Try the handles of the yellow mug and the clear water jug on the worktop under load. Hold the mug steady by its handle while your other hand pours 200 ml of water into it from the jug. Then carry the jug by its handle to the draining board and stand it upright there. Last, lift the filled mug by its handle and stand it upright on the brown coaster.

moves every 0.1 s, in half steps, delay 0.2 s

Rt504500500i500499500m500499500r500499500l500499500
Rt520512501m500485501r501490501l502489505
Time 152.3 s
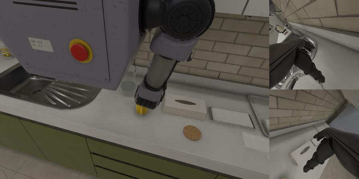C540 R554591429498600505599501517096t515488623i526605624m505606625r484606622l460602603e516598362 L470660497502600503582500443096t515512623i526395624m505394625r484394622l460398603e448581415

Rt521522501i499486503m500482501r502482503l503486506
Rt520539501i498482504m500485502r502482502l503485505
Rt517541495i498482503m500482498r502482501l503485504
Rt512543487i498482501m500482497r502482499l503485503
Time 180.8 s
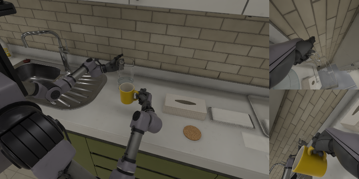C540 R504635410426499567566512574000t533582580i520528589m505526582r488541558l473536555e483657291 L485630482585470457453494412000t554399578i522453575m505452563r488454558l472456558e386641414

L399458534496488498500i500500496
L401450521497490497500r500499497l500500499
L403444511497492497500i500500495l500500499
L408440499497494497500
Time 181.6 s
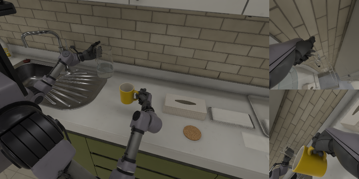C540 R504635410426499567566512574000t533582580i520528589m505526582r488541558l473536555e483657291 L446612491590471469465492407000t554399578i522454572m505453562r488455556l472456557e357651413

L478472487r500499497l500500499
L489482494i500499495m500498496
Ll500500499
Li500499495
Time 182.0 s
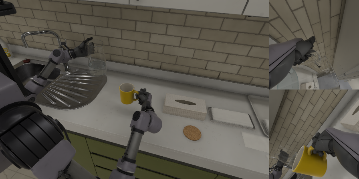C540 R504635410426499567566512574000t533582580i520528589m505526582r488541558l473536555e483657291 L437605486590470469465493407000t554399578i522455572m505454561r488455556l472457556e347651413

Ll500500499
Li500499495
L503496503496500498500
L503496503l500500499
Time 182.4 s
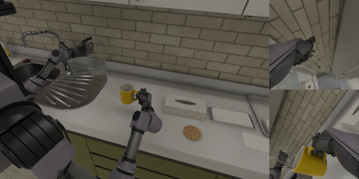C540 R504635410426499567566512574000t533582580i520528589m505526582r488541558l473536555e483657291 L436604486590470468465493407000t554399578i522455571m505454561r488455556l472457556e346651413

L502494506494500500500i500499495
hold
Ll500500499
hold
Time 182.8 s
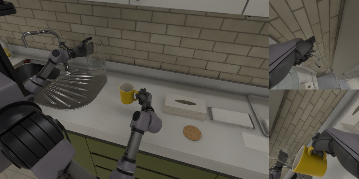C540 R504635410426499567566512574000t533582580i520528589m505526582r488541558l473536555e483657291 L436604486590469469465493407000t554399578i522456571m505454561r488455556l472457555e346651413

hold
Lt502509503m500498497r500500498
Lt501509502
Lt500510502
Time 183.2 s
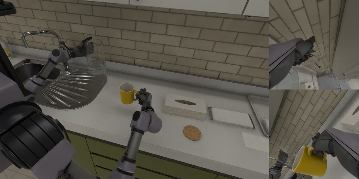C540 R504635410426499567566512574000t533582580i520528589m505526582r488541558l473536555e483657291 L436604486590469469465492407000t554399578i522456571m505454561r488455556l472458555e346651413

Lt499511502
Lt495507500
Lt494505500
Lt494502501r500499498
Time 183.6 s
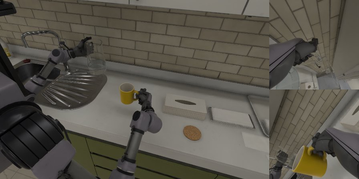C540 R504635410426499567566512574000t533582580i520528589m505526582r488541558l473536555e483657291 L436604486590469469465492407000t554410580i522456571m505454561r488456556l472458555e346651413

Lt494501500
hold
Lt498500501
Lt499499502
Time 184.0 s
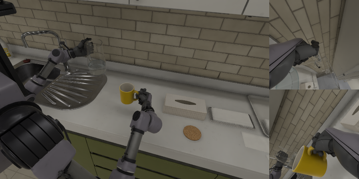C540 R504635410426499567566512574000t533582580i520528589m505526582r488541558l473536555e483657291 L436604486590469469465492407000t547416581i522456571m505455561r488456556l472458555e346651413

Lt499499503
Lt498498502
hold
L501494501t496497498
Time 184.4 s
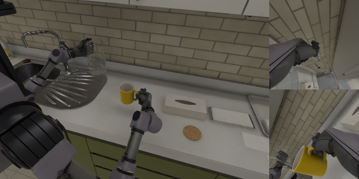C540 R504635410426499567566512574000t533582580i520528589m505526582r488541558l473536555e483657291 L436604486590469469465492407000t547416582i522456572m505455561r488456556l472457555e346651413

hold
L501494501
hold
hold
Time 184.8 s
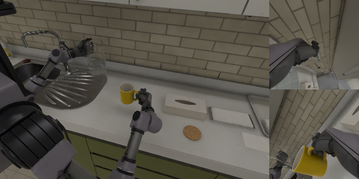C540 R504635410426499567566512574000t533582580i520528589m505526582r488541558l473536555e483657291 L436604486590469469465492407000t548415583i522456572m505455561r488456556l472457555e346651413

R492500515500496500500 L491500508499500501500
R483504532500492500500 L479508513500500503500
R472506547500488500500 L463520525502500506500
R467510553499486501500 L450526531504498510500
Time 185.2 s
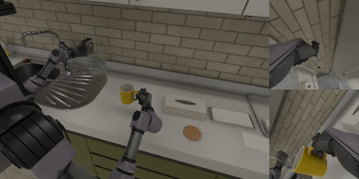C540 R504635411425500566566512575000t533582580i520528589m505526582r488541558l473536555e483657292 L436604486590470469465492407000t548416583i522456572m505455561r488456556l472457555e345651413

R459512566499482501500 L437538537508498515500
R450514579500478500500 L430542538510498518500
R444514590500474500500 L441534533513498521500
R442516592500474500500 L463514519514498522500
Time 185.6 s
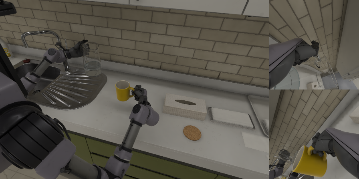C540 R496638421419500558558513581000t533582580i520528589m505526582r488541558l473536555e477660308 L426611491592478469467494406000t548416583i522456572m505455561r488456556l472457555e333647416

R444516590499474499500 L499494499516500524500
R442516592497474500500 L519480483517500525500
R445514589497474500500 L531472478517500525500
R447514585500476500500 L534472478517500525500
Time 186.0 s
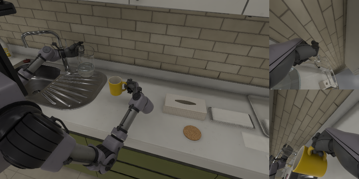C540 R484642439409499541541512590000t533582580i520528589m505526582r488541558l473536555e470657332 L418617495595496468468501405000t547415582i522456572m505455561r488456556l472457555e325642418

R458512570500482500500 L535474477517500525500
R464510556499486499500 L536478474517500525500
R473508542499488499500 L534482475518500527500
R480506534497490500500 L534484475518500527500
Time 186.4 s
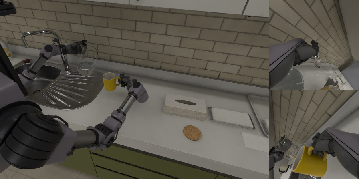C540 R472645455403499525525512596000t533582580i520528589m505526582r488541558l473536555e468648350 L425613490594517469467508406000t547415582i522456572m505455561r488456556l472457555e333645418

R490502522 L533486476520500525500
L531488478518500524500
L525492480516500524500
L521492484513502521500
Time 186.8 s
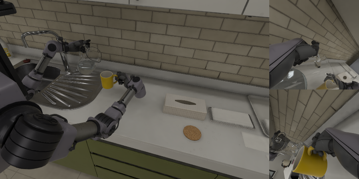C540 R467646461402499518518513598000t533582580i520528589m505526582r488541558l473536555e469641358 L432612484589536473466515407000t548416583i522456572m505455561r488456556l472458555e345648417

L515494490509502516500
L509492495508500512500
L504492499505500509500
L501494501505500509500
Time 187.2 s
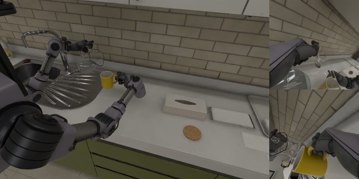C540 R467647461402500518518513597000t533582580i520528589m505526582r488541558l473536555e469641358 L436612480584548476464519409000t548415582i522456572m505455561r488456556l472458555e356649416

R500496503500500500500
hold
L497492503502502506500
L499492501506502510500
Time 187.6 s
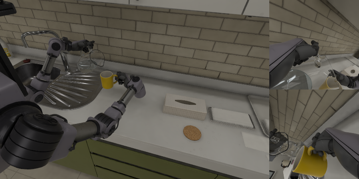C540 R467647461402500518518513597000t533582580i520528589m505526582r488541558l473536555e469641358 L437612480583551478463520409000t547415582i522456571m505455561r488456556l472458555e358649415

L500492500509504513500
R503498503 L504494496509504513500
L507494493508502515500
L509496492508500515500
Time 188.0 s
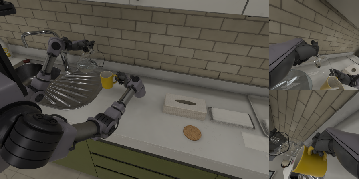C540 R467646461402500518518513597000t533582580i520528589m505526582r488541558l473536555e469641358 L437612480581555479461522410000t547414582i522456571m505455561r488456556l472458555e359649416

L510494494509500513500
L510494494510500515500
L509490495509500513500t498500498
L506490498506500510500t497500497
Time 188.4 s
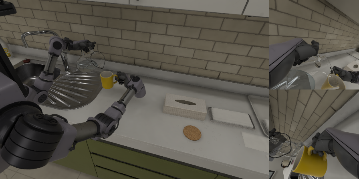C540 R468647461402500518518513597000t533582580i520528589m505526582r488541558l473536555e469641358 L439613478577560481459524412000t548415583i522456571m505455561r488456556l472458555e365649414

Lt496501496
Lt496501498
Lt496501500
Lt497500502
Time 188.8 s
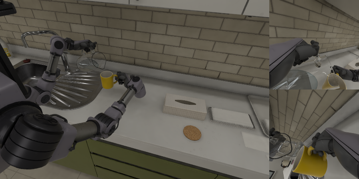C540 R468647461402500518518513597000t533582580i520528589m505526582r488541558l473536555e469641358 L440613476575564483459525413000t546415579i522456571m505455561r488456556l472458556e369649413

hold
Lt504498505
L498492504504500507500t506498506
Lt505496505
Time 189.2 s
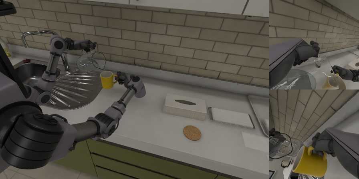C540 R467647461402500518518513597000t533582580i520528589m505526582r488541558l473536555e469641358 L440613477575564483458525413000t545417580i522456571m505455561r488456556l472458555e369649413

hold
Lt495497498
Lt492497497
hold
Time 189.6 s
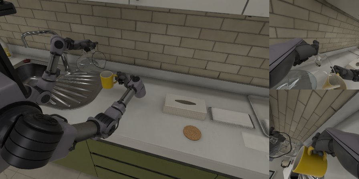C540 R468647461402500518518513597000t533582580i520528589m505526582r488541558l473536555e469641358 L440613477574565483458525413000t553415586i522455570m505454561r488456556l472458556e369648414

hold
Lt497498499
Lt496498499
L500492500504502507500t496498500
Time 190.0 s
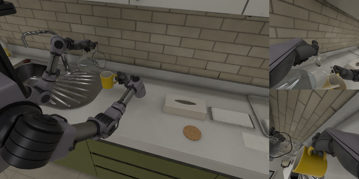C540 R468647461402500518518513597000t533582580i520528589m505526582r488541558l473536555e469641358 L440613477574565483458525413000t549414584i522455570m505454561r488456556l472458556e369648413

L503492497505504512500t494497499
L507490496509506516500t493497499
L509488495510504518500t492496498
L509486495512502516500
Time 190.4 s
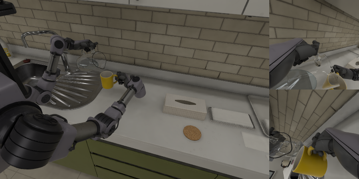C540 R467647461402500518518513597000t533582580i520528589m505526582r488541558l473536555e469641358 L440613476574565483457525413000t551416585i522455571m505454561r488456556l472458556e370648414

L509482495513500518500
L507484496512500516500
hold
hold
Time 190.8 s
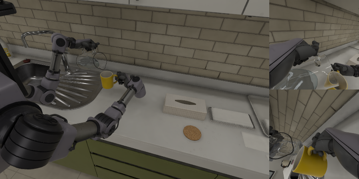C540 R467647461402500518518513597000t533582580i520528589m505526582r488541558l473536555e469641358 L442612475567573486453527416000t549415585i522455571m505454561r488456556l472458556e378646413

hold
hold
hold
L500490503504500507500
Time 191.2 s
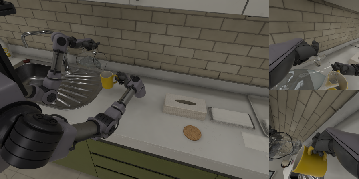C540 R467647461402500518518513597000t533582580i520528589m505526582r488541558l473536555e469641358 L443611474565575488452528416000t549415585i522455571m505454561r488456556l472458556e380645412

L499488501505500509500
L500486500506500510500
L501488501
L501490501505500509500
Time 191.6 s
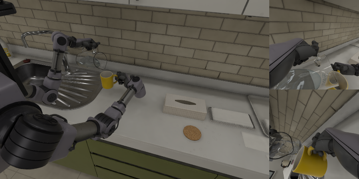C540 R467647461402500518518513597000t533582580i520528589m505526582r488541558l473536555e469641358 L443611474565575488452528417000t548415585i522455571m505455561r488456556l472458556e381645412

L501490501506500510500
hold
hold
hold
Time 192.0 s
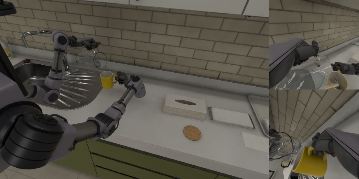C540 R467647461402500518518513597000t533582580i520528589m505526582r488541558l473536555e469641358 L443610474563577489452528417000t548414584i522455571m505455561r488456556l472458556e383644412

hold
hold
hold
hold
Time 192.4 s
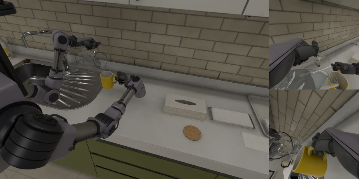C540 R467647461402500518518513597000t533582580i520528589m505526582r488541558l473536555e469641358 L444610474562577490451528417000t548414584i522455571m505455561r488456556l472458556e384644412

L500490503504500507500
L501490501505500509500
L503488500506500510500
L501490499506500510500
